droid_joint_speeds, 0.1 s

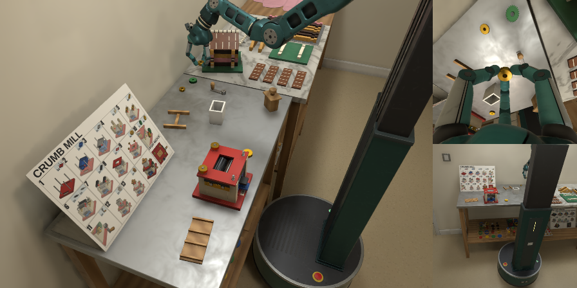R joints 18 38 66 29 -75 132, 617 -124 1018, 1 0 -100, -88 -48 -1, 21, tips 0 -19 152, 17 10 152, -16 9 153. Torso joints 837. Base. Camera 89 965 1700, 28 -67 -69, -92 -39 0

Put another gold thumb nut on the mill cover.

[-0.18, -0.31, 0.68, 0.15, -0.57, -0.23, 0.95, 0.000, 0.000, 0.000, 0.000, 0.000, 0.000, 0.000, 0.000, 0.000, 0.000, 0.000, 0.000, 0.00]
